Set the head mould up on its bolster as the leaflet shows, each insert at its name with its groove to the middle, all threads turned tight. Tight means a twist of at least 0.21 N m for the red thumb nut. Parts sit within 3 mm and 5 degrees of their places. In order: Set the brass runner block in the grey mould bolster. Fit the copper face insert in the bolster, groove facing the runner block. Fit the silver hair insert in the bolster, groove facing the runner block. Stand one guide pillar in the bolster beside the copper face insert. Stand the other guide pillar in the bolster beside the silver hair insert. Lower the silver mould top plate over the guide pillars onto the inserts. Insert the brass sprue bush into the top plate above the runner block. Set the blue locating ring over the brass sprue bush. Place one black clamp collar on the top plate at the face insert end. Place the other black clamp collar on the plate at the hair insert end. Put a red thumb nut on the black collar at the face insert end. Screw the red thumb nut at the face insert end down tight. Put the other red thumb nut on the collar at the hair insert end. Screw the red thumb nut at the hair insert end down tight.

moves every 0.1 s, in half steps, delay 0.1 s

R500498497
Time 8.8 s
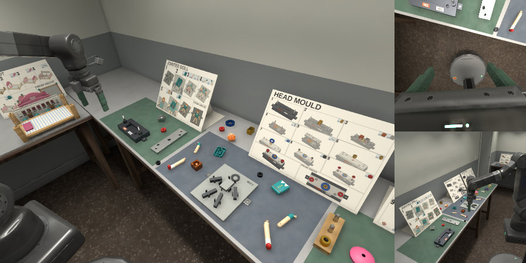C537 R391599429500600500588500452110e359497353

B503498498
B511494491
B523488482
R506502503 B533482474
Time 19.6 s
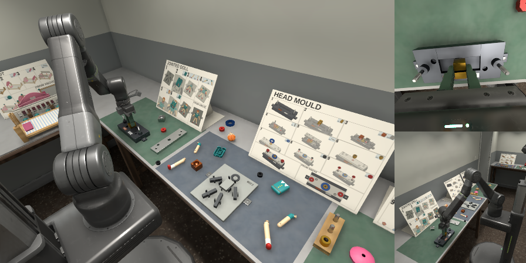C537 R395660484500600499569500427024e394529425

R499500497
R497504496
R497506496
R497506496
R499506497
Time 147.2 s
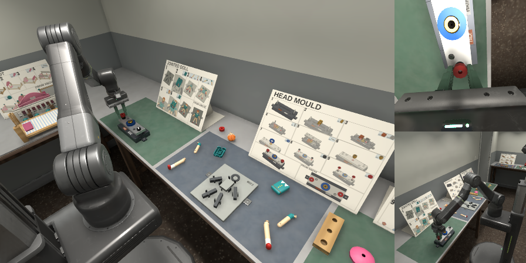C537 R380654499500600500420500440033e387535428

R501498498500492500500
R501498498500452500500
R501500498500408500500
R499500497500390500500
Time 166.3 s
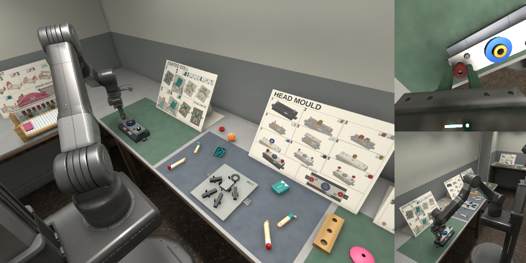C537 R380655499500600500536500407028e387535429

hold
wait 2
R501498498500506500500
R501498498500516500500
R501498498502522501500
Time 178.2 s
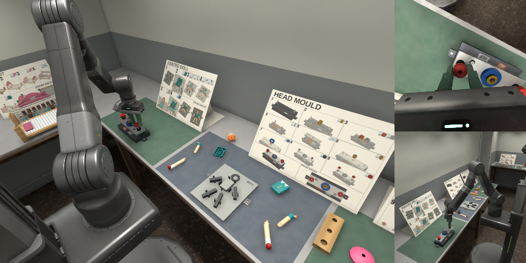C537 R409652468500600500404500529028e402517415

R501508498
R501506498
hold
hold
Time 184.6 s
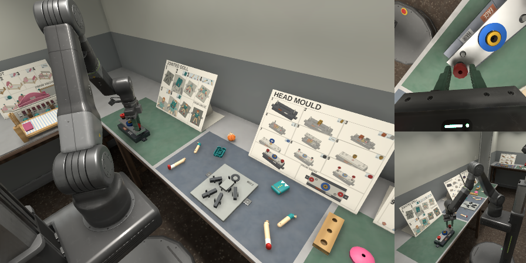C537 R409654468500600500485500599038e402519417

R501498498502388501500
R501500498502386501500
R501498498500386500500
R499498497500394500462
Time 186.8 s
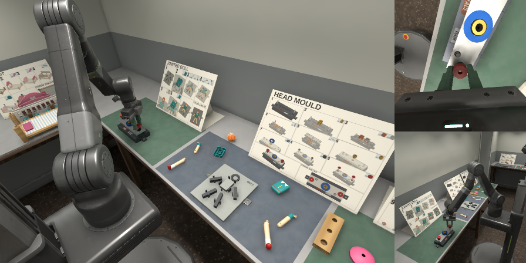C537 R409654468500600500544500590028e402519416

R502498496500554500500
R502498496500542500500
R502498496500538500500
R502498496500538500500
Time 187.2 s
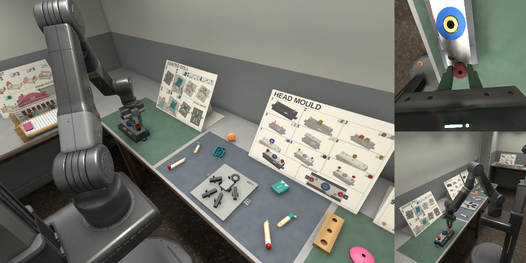C537 R409654468500600500581500558028e402519416

R502498496500538500500
R502498496500538500500
R502498496500538500500
R502498496500538500500
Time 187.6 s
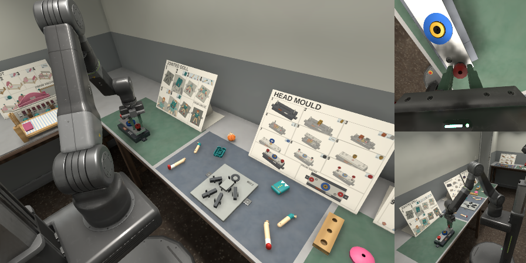C537 R409654468500600500594500533028e402519416

R502498496500538500500
R502498496500538500500
R502498496500542500500
R502498496500570500500
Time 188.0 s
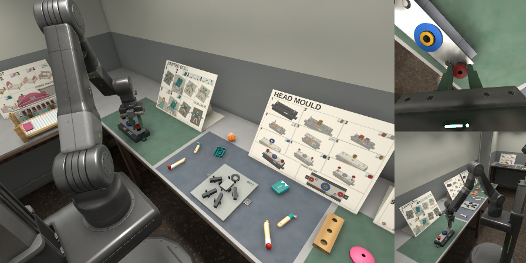C537 R409654468500600500600500504028e402519416

R502498496500594500500
R502498496500580500500
R502498496500552500500
R502498496500540500500
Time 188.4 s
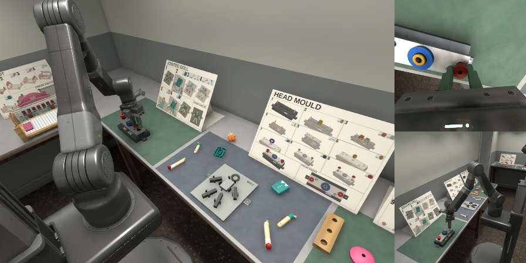C537 R409654468500600500587500450028e402519416

R502498496500538500500
R502498496500538500500
R502498496500544500500
R502498496500570500500
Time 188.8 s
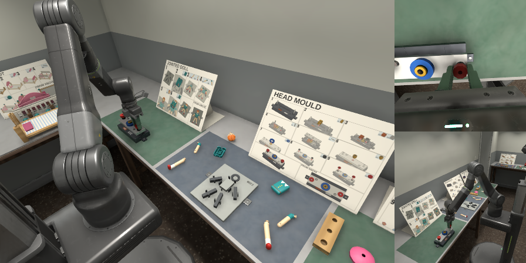C537 R409654468500600500568500427028e402519417

R502498496500594500500
R502498496500580500500
R502498496500552500500
R502498496500540500500
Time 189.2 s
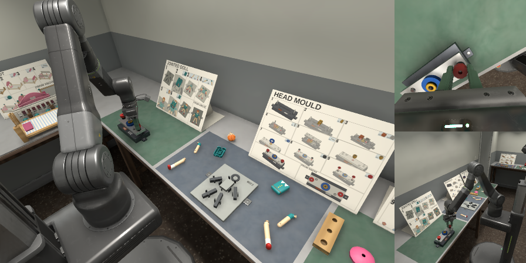C537 R409654468500600500518500402028e402519417

R502498496500538500500
R502498496500538500500
R502498496500538500500
R502498496500538500500
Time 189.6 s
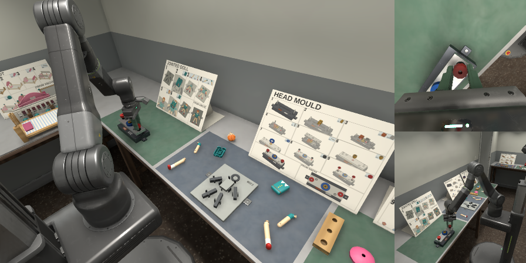C537 R409654468500600500488500401028e402519417

R502498496500538500500
R502498496500538500500
R502498496500538500500
R502498496500538500500
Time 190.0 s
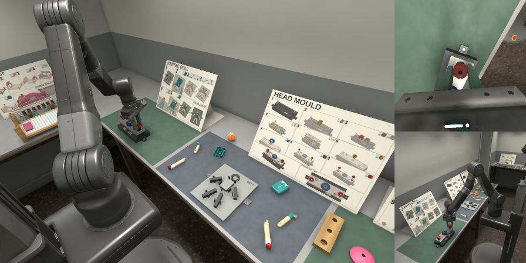C537 R409654468500600500460500408028e402519417

R502498496500544500500
R502498496500572500500
R502498496500592500510
R502498496500562500500
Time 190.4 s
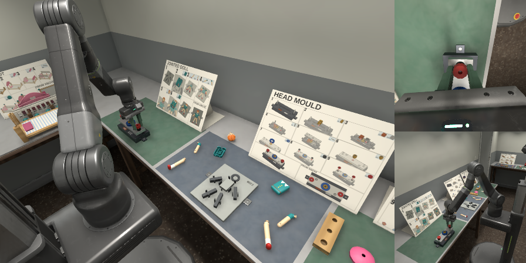C537 R409654468500600500428500431028e402519417

R502498496500522500500
hold
hold
hold
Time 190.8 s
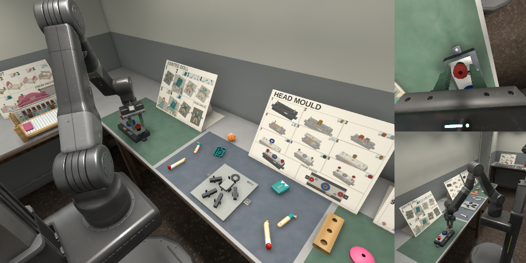C537 R409654468500600500411500454038e402519417

R498500499500492500500
R498498499502452501500
R501498498502410501500
R501498498500390500500
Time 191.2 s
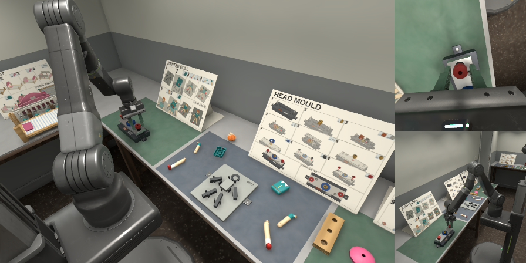C537 R409654468500600500420500440038e402519417

R501500498500386500500
R501500498500386500500
R501498498500392500500
R501498498500420500500
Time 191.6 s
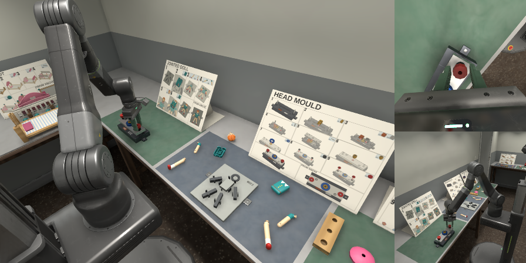C537 R409654468500600500493500400038e402519417

R501498498500448500500
R499498497500460500500
R499498497500464500500
R501498498500464500500
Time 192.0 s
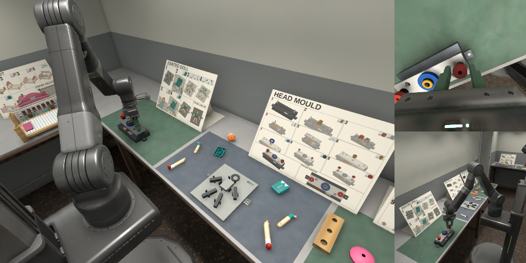C537 R409654468500600500540500408038e402519417

R501500498500458500500
R501500498502430501500
R501498498502402501500
R501498498500390500500
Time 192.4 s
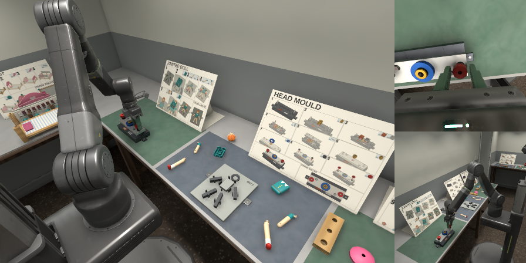C537 R409654468500600500572500431038e402519417

R499498497501388498500
R499498497500386500500
R501498498500386500500
R501500498500388500500
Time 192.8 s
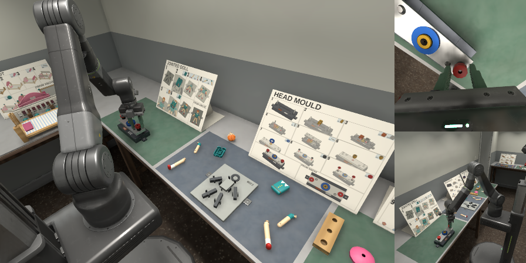C537 R409654468500600500600500509038e402519416

R501500498500388500500
R501498498500386500500
R501498498500386500500
R501498498500386500500
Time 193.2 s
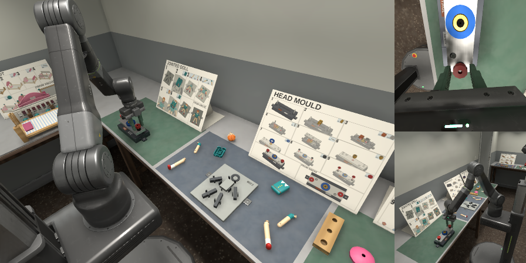C537 R409654468500600500557500582038e402519417

R501498498502388501500
R499498497502388501500
R499498497501386498500
R501500498501386498500
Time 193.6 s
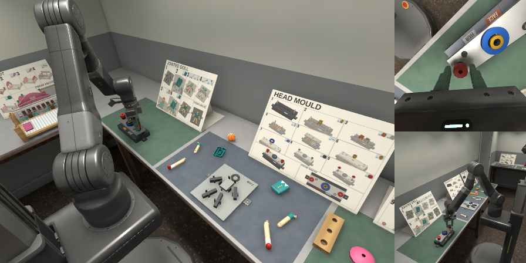C537 R409654468499600500474500597038e402519417

R501500498500388500500
R501498498500388500500
R501498498500394500462
R499498497500434500500
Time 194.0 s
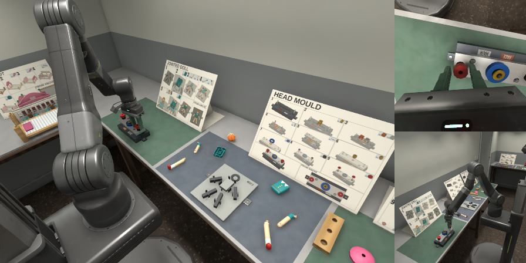C537 R409654468500600500410500543038e402519417

hold
hold
hold
hold
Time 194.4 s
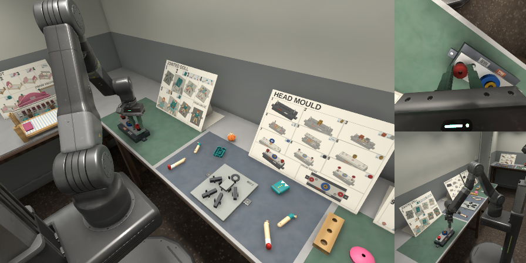C537 R409654468500600500401500515028e402519417

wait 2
R501500498502548501500
R501500498502596501500
R501500498500610500500
R501500498500612500500
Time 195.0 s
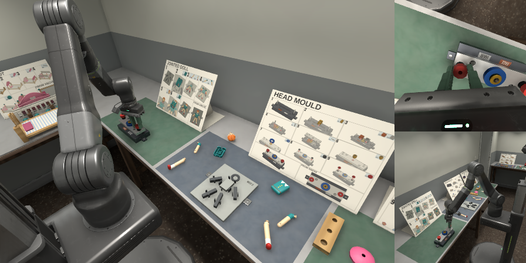C537 R408654468500600500413500549028e402519416

R501500498500614500500
R501500498500614500500
R502500496502614501500
R502500496502614501500
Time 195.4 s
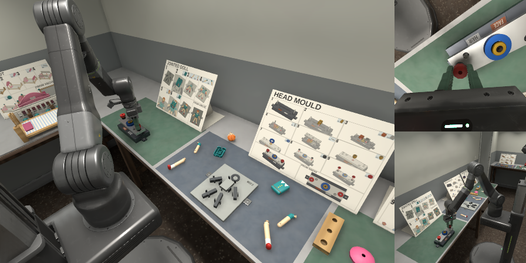C537 R408654468500600500481500598028e402519417

R502500496500612500500
R502500496500612500500
R502500496500614500500
R502500496500614500500
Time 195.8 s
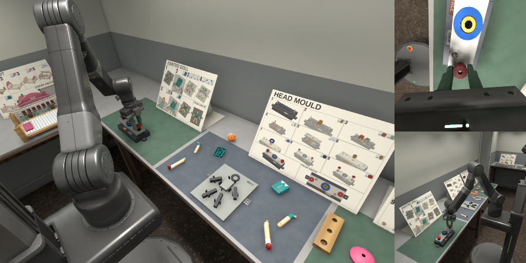C537 R408654468500600500562500578028e402519417

R502500496500614500500
R502500496500608500500
R502500496500582500500
R502500496500552500500
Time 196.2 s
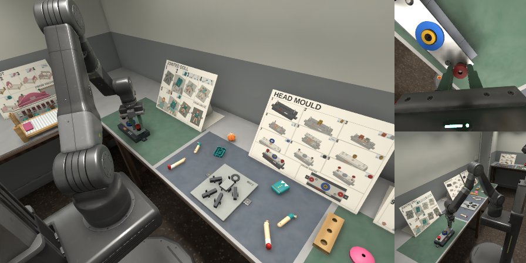C537 R409654469500600500600500496028e402519417

R502500496500540500500
R502500496500538500500
R500500496500538500500
R500500496500542500500
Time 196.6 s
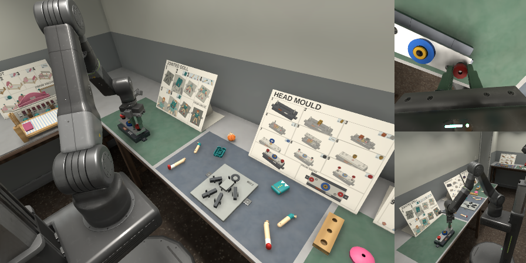C537 R409654469500600500595500468028e402519417

R500500496500568500500
R500500496502598501500
R500500496502610501500
R500500496500612500500
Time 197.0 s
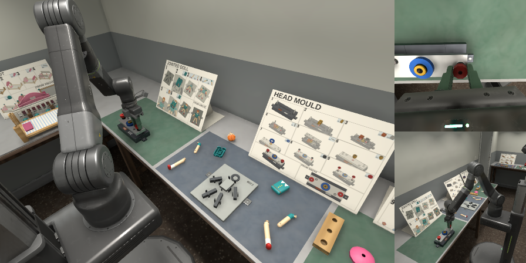C537 R409654468500600500566500425028e402519417

R500500496500614500500
R500500496500614500500
R499500497502614501500
R499500497502614501500
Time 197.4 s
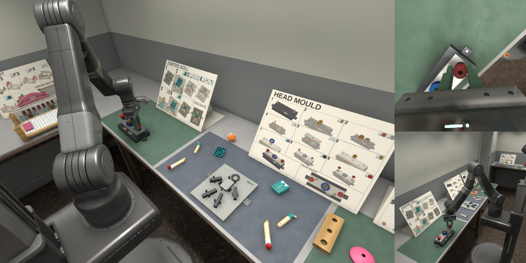C537 R409654468500600500485500401028e402519417

R501500498502612501500
R501500498500604500510
R501500498500566500500
hold
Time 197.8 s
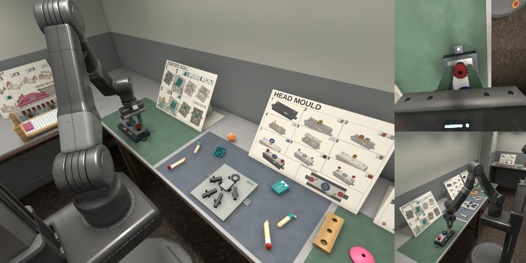C537 R409654468500600500416500445028e402519417

hold
R501498498502492501500
R501498498502452501500
R499498497500410500500
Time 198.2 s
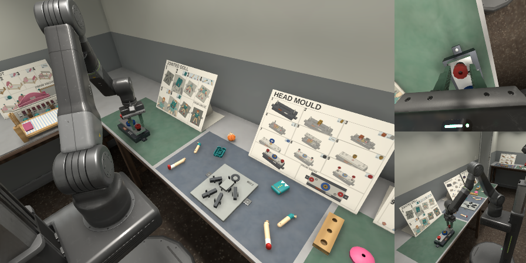C537 R409655468500600500412500452038e402519417

R499498497500390500500
R501498498500386500500
R501498498500386500500
R501500498500388500500
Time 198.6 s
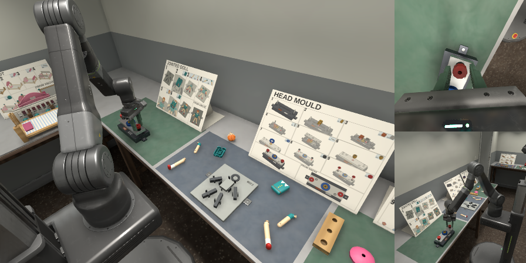C537 R409654468500600500471500404038e402519417

R501500498500388500500
R501498498500386500500
R501498498500386500500
R499498497500388500500
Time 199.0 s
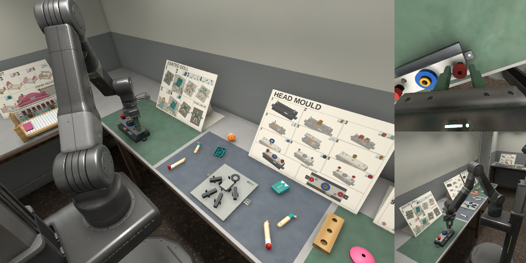C537 R409655468500600500563500423038e402519417

R499498497500388500500
R501498498500386500500
R501500498500386500500
R501500498500386500500
